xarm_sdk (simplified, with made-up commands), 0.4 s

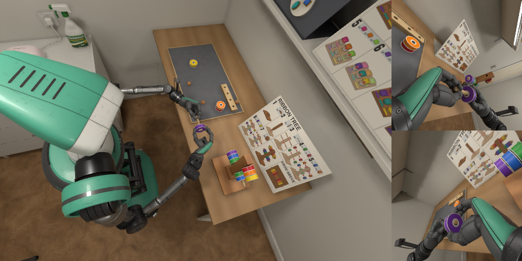R 505 3 955, 4 100 -6, 98 -5 -20, 47, tips 15 15 124, 24 76 125, 6 77 125, -10 41 57, -22 41 52. L 506 78 949, -7 -100 4, -98 7 20, 0, tips 17 -41 123, 24 -54 125, 5 -55 124, -10 -43 56, -22 -42 51. Base. Camera 258 -334 1783, 24 37 -90, 94 -30 13
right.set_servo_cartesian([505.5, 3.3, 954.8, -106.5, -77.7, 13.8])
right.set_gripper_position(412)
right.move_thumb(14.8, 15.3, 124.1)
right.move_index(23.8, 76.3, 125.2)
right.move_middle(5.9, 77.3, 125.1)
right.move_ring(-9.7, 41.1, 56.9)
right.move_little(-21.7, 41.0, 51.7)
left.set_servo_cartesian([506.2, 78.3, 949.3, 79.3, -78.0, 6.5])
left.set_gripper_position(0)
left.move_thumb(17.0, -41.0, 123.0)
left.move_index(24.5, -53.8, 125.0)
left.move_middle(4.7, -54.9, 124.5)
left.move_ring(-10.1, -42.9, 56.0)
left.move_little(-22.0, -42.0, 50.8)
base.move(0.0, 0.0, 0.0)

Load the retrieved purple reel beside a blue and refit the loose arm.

right.set_servo_cartesian([504.7, -5.9, 954.3, -106.5, -77.7, 13.8])
right.set_gripper_position(283)
right.move_thumb(15.9, 28.6, 122.2)
right.move_index(22.8, 69.6, 124.3)
right.move_middle(5.9, 69.5, 123.2)
right.move_ring(-10.7, 43.6, 55.5)
right.move_little(-21.2, 40.7, 51.8)
left.set_servo_cartesian([506.2, 78.3, 949.4, 79.2, -78.0, 6.6])
left.move_thumb(17.5, -56.5, 116.6)
left.move_index(21.9, -45.3, 121.8)
left.move_middle(5.2, -46.9, 120.5)
left.move_ring(-10.6, -42.4, 55.6)
left.move_little(-21.6, -41.8, 51.0)
